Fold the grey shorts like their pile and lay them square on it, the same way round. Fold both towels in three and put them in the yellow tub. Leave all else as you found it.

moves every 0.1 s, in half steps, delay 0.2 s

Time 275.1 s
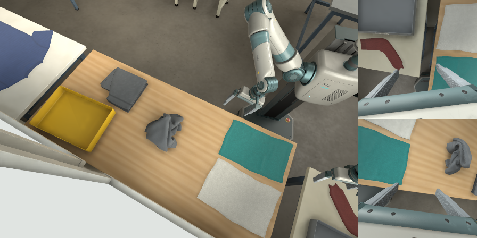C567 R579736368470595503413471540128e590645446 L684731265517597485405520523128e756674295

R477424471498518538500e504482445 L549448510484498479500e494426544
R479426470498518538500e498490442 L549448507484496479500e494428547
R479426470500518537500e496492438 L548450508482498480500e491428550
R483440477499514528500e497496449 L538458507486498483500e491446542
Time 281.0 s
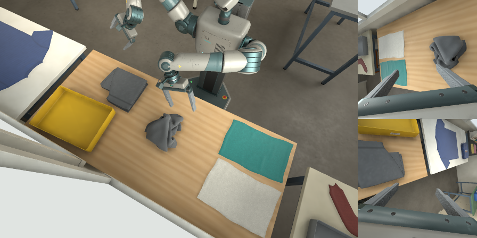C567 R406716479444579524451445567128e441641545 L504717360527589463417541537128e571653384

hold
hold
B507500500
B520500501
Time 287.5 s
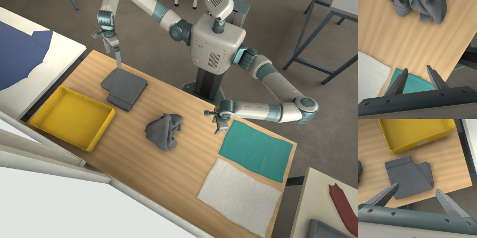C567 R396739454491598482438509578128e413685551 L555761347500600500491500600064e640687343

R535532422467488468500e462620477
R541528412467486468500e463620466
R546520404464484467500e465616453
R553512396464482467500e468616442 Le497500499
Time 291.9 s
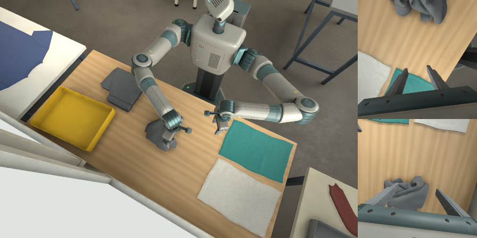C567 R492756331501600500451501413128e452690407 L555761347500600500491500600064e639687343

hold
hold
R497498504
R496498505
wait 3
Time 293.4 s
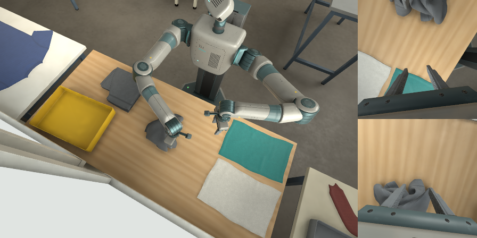C567 R492781330500600500451500413079e451704405 L555761347500600500491500600064e639686343

R499548503e504530495
R497542504e504526495
R497542504e506526494
R497540504e506526494
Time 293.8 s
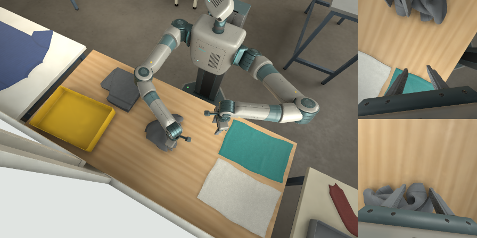C567 R493793330500600500451500413079e451710404 L555761347500600500491500600064e640687343

R497528504
hold
hold
hold
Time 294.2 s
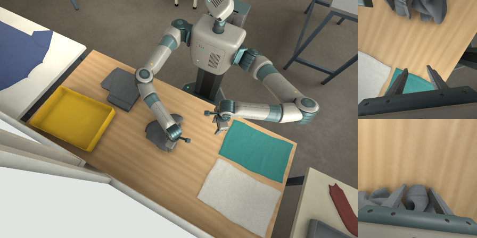C567 R492797330500600500451500413079e451713404 L555761347500600500491500600064e639686343

hold
R499502503500500500491
hold
hold
hold
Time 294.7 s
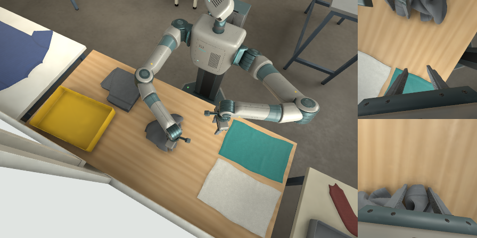C567 R492797331500600500451500413070e451713404 L555761347500600500491500600064e639687343

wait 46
R499502503500500500490
hold
hold
hold
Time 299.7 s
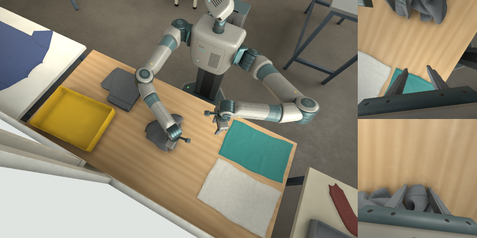C567 R492797330500600500451500413060e452713404 L555761347500600500491500600064e639687343

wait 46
R499502503500500500490
hold
hold
hold
R499502503500500500490
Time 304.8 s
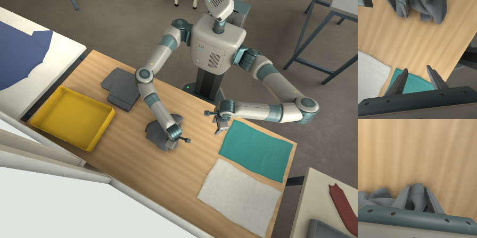C567 R492797330500600500451500413050e452713404 L555761347500600500491500600064e639687343

hold
hold
hold
R499502503500500500490
hold
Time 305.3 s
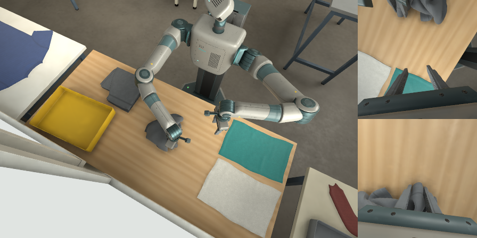C567 R492797330500600500451500413040e452713404 L555761347500600500491500600064e639687343

hold
hold
R499502503500500500490
hold
hold
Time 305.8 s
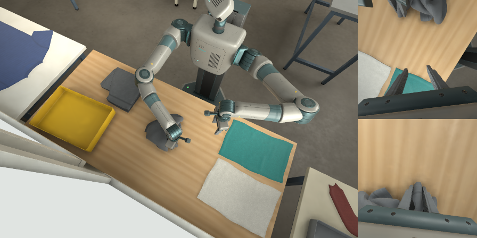C567 R492797330500600500451500413020e452713404 L555761347500600500491500600064e639687343

hold
R499502503500500500490
hold
hold
hold
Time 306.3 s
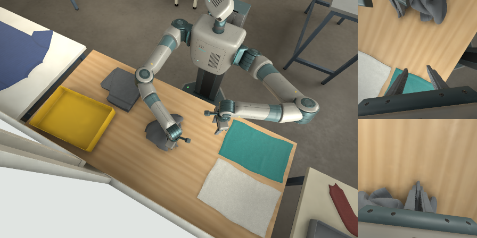C567 R492797331500600500451500413011e451713404 L555761347500600500491500600064e639687343

R499502503500500500494
R499502503500500500494
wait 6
R490474494500508500500 L471506509
R482448485500516500500 L441512516
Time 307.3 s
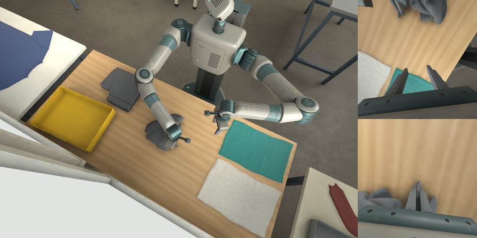C567 R492797330500600500451500413008e451713404 L555761347500600500491500600064e639687343

R476422477500522500500 L417518523
R470418478500524500500 L411518526
R453430489500528500500 L416522525
R436448500498534501500e476472515 L422524524
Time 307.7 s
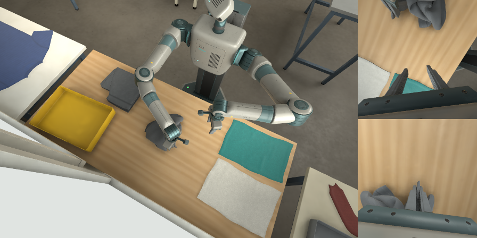C567 R489787327500600500442500419007e452709404 L544764350500600500490500600064e627686340

R419464510500538500500e464478522 L426526522
R414468513500540500500e462480523 L426528522
R411468512500540500500 L426528520
R414466513501540502500 L427528521
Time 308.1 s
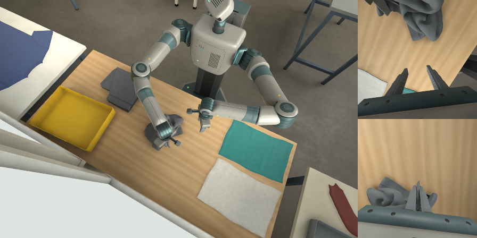C567 R475779328500600500424500435007e447704408 L529769354500600500491500600064e613687337

R415468512501538502500 L427526521e418512497
R420470512501536502500 L432524521e425510500
R443478508500526500500 L451518515
hold
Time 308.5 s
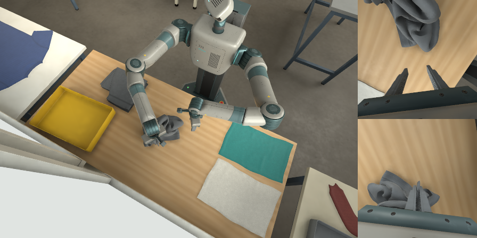C567 R462774329500600500413500451007e440701412 L518773357500600500490500600064e599689337

hold
hold
hold
hold
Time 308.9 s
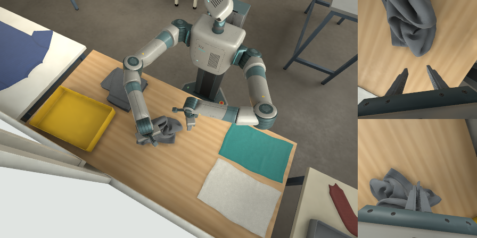C567 R458773330500600500410500457007e439701413 L515775358500600500491500600064e595689337

hold
L498498501
L496498502
hold
hold
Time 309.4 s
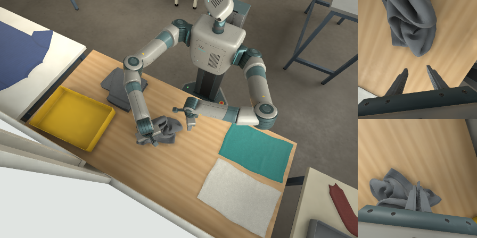C567 R458773330500600500410500457007e439701413 L515775358500600500491500600064e595689337

hold
hold
R488500507500508500500 L495498496500486500500
R474504510500514500500 L490498490500470500500
R461508512500518500500 L487498484500458500500
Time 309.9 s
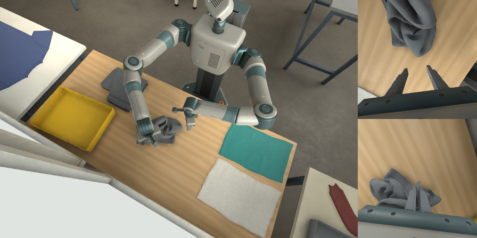C567 R458773330500600500409500458007e439701413 L514775358500600500489500599064e595689337

R459510513500520500500 L484498484500456500500
R461510512500520500500e487506509 L484498484500456500500
R464510513500520500500 L484498484500456500500
R464510513500518500500 L486498483500458500500
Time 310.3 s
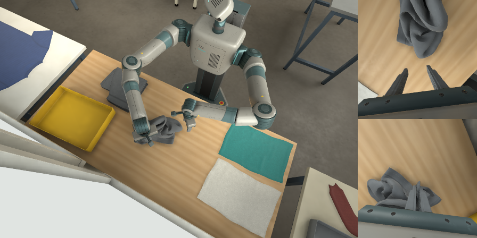C567 R451775332500600500405500468007e435702416 L512775355500600500465500594064e593689338

R464510513500520500500 L486498483500458500500e486496503
R461510512500520500500 L486498483500456500500
R461510512500520500500 L484498484498456501500
R461510512500520500500 L484498484498456501500
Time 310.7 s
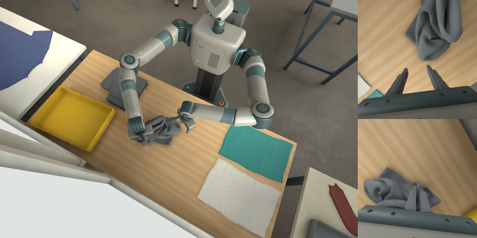C567 R445777334500600500402500479007e432702418 L509775352500600501442499581064e591688338

R464510513501518502500 L484498484500456500500
R468508513501516502500 L478500480500456500500
R474508512500512500500 L471502477500456500500
R480508509498510501500 L466504475500456500500
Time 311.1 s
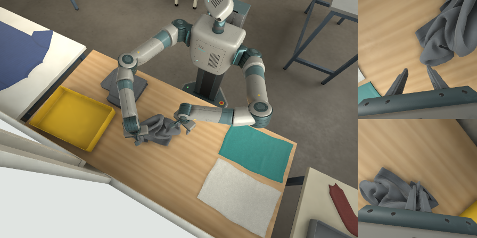C567 R439779335500600500401500489007e430704420 L506774349500600500425500566064e588688339

R482510510498508501500 L463504474500456500500e460504506
R482508510500508500500 L463504474498456501500
R481508511500508500500 L463504474498456501500
R481508511500508500500 L464504476498456501500
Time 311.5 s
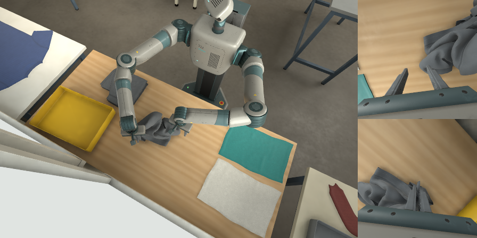C567 R436781337499600500400499495007e427705422 L500776344500600501410500544064e582688340

R482510510500508500500 L463504474500456500500
R482510510500508500500e501504497 L463504474500456500500
R484510509500508500500e500506500 L466504475498460501500
R488504507 L477502483498472501500
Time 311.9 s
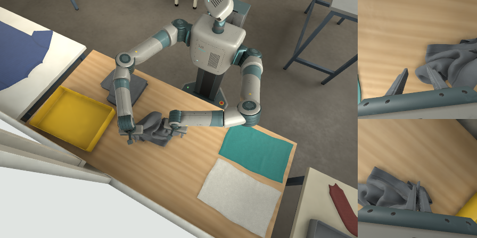C567 R432783338500600500400500500007e426706423 L493777339500600501401500515064e576690341

hold
L497498499
hold
hold
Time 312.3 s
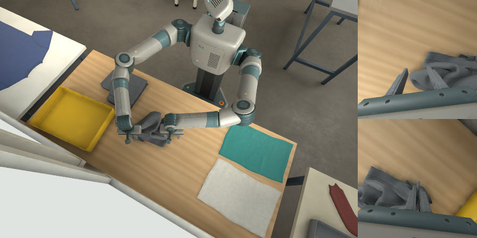C567 R430784339500600500400500503007e425706424 L490777337500600500400500503064e573690342

hold
hold
R503498501 L504498503
hold
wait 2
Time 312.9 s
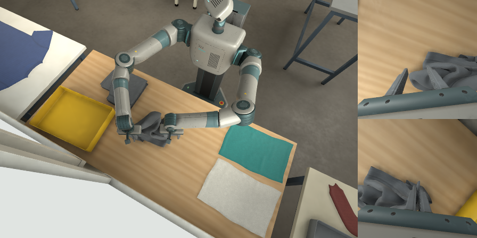C567 R430784339500600500400500503007e425706424 L490777337500600500400500503064e573690342

hold
R501498502500500487500 L482506492500514500500
R501498502501500472500 L462514480500530500500
R499498503500500462500 L446522472500542500500e436542512
R499498503499500457500 L442524468500546500500e433544516
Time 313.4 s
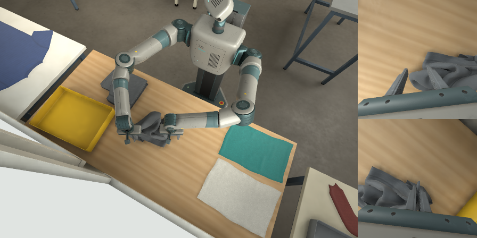C567 R430784339506600500400506503007e425708424 L487778336500600500400500510064e570692342

R501496502499500457500 L443522470498548501500e431540519
R502494504500500459500 L445522471498544501500
R504496503500500470500 L459530479498532501500
L475542488
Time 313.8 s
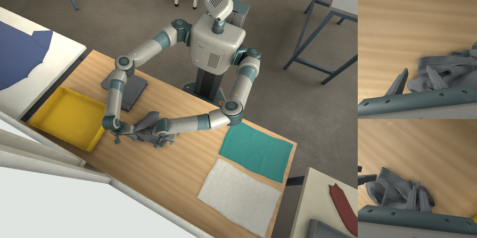C567 R430784339534594499406534502007e425714424 L476783330500600501408500539064e560699346

L489550497
L493552499
L493552499
L491548500
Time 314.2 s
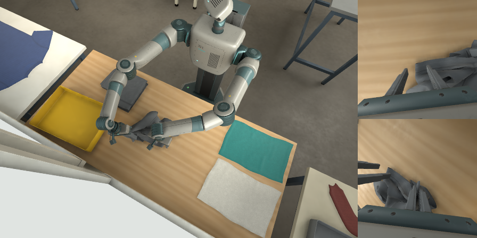C567 R430784339538593499407538502007e426717423 L473790329501600500410500543064e555705347

L494534501
hold
hold
hold
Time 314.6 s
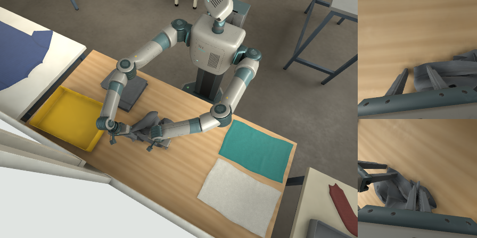C567 R430784339537593499407537502007e426716423 L471796329500600500410500543064e553710348

L503504501
L503504501500500500484
hold
hold
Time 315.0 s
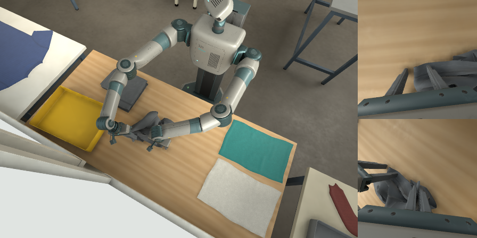C567 R430784339537593499407537502007e426717423 L471797329499600500410499543048e553710348

hold
L505504502499500498484
hold
hold
hold
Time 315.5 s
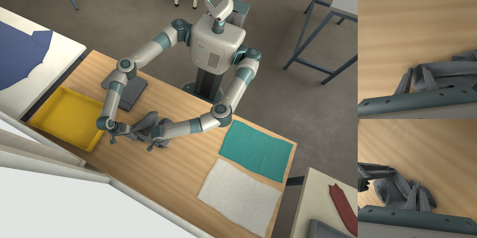C567 R430784339537593499407537502007e426717423 L471796329499600500410499543033e553710347

L505504502499500498490
L505504502499500498490
L505504502499500498492
R502496504
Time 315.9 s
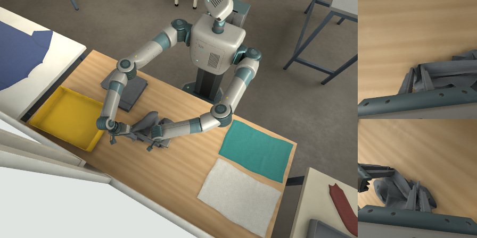C567 R430784339537593499407537502007e426717423 L471796329499600500410499543023e553710347

hold
hold
L507504501499500498492
L507504501499500498492
hold
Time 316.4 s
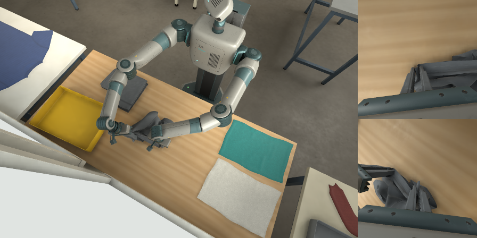C567 R430784339537593499407537503007e426717423 L471796329499600500410499543009e553710347

hold
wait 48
R512480509501506502500 L517484502503500501500e509492495
R524466519501512506500 L528462505503502505500e533474485
R534452525500518509500 L535442506504504507500e549460480
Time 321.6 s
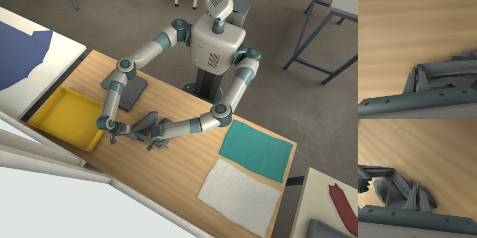C567 R431783339537593498407537504007e425716423 L472796329499600501410499543008e554709347

R540448528500518509500 L537432509504504507500e556462481
R540450528501520506500 L535430510505504509500e549464482
R539452526501520506500 L535434510505504509495e557470483
R544452531503522505500 L542432511505504509500e561468483
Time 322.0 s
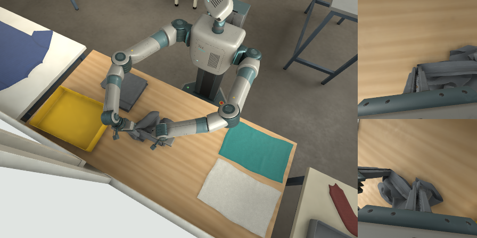C567 R436776343532595495406532513007e418709432 L477786330495600502411494545007e563702343

R554448537504524507500 L552428512505504509500e570466482
R560446543504524507500 L560424513505502509500
R561446544502526508500e489450526 L560422515505502509500
R559448545504526507500e495448523 L561424517507502508500
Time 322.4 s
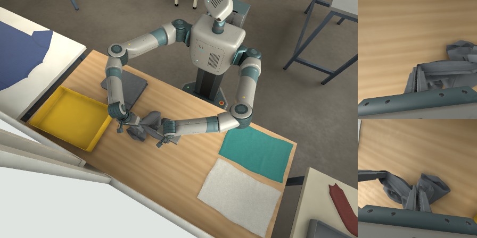C567 R446767349526596492408527529007e414702438 L486773332488599505413487547004e576695340

R558448544504526507500 L560426518507504508500
R558448544504526507500 L559426516507504508500
R556450540504524507500 L558430514507504508500
R540464528503516505500 L542450509
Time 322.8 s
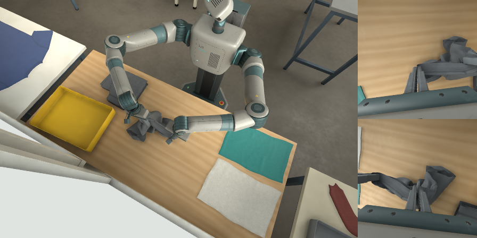C567 R455759356520598490413522543007e413692443 L496760334484598509414482548004e590689338

R522480515 L522474506
R506494506502502499500
L499498503500500500500
hold
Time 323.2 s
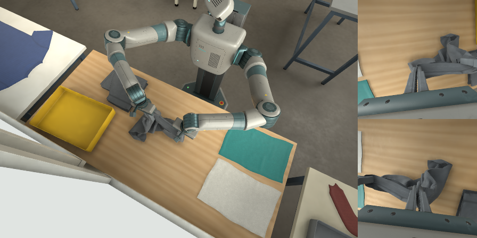C567 R459755358517598490415520548007e414688444 L500756335482598511415479548004e596687338

hold
hold
L503498501
hold
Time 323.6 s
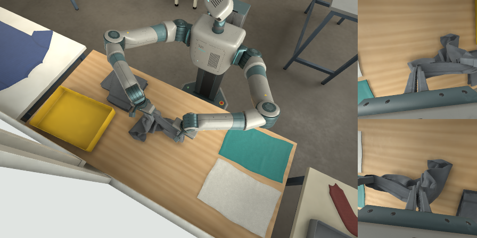C567 R459755358518598490415521548007e414688444 L500756335482598510415479548004e597687338

hold
L503498501
L503498501
hold
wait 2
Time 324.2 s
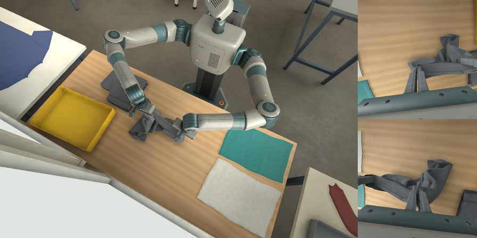C567 R459756358518598490415521548007e414688444 L500756335482598510415479548004e597687338

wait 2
R480510484496500502500 L479506486496500502500
R455524463495500503500 L455514472495500503500e451510502
R436536449493502504500 L435520460493500504500
R428540443493502504500 L429522457491500505500
R429538445491500505500e506532478 L430520456489500506500
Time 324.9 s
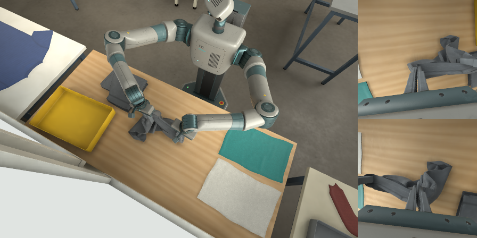C567 R455758355517598488414521548007e414691443 L495757332481598509415479549004e591688338

R431538444489500506500e508530477 L431520458489500506500
R431536444490500508500 L433520457489500506500
R431538444490500508500 L431520458489500506500
R431538444491500505500 L431522458489500506500
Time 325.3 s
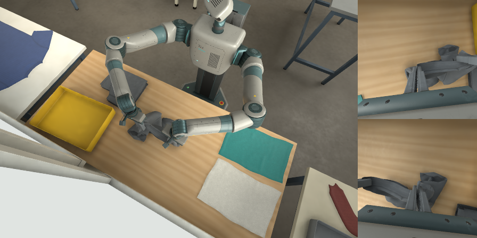C567 R442765345515598483414521547007e415696439 L483761325479598505416479550004e579692340

R432540446491502505500 L434524458491498505500
R445550457492502507500 L449532469492500507500
R462562468493502508500e513538477 L463542479e457532510
R473570476493500508500e512536480 L477550487494500506500
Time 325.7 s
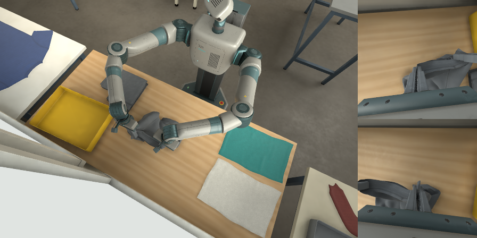C567 R430772335512597479414521546007e417703435 L471765317476597500416480550004e568697342

R479572477493500508500e512542480 L479554491
R478574480493502508500e512544480 L479556491495500503500
R481572481493502508500e512546480 L479552491
R483548486e510532485 L487536493
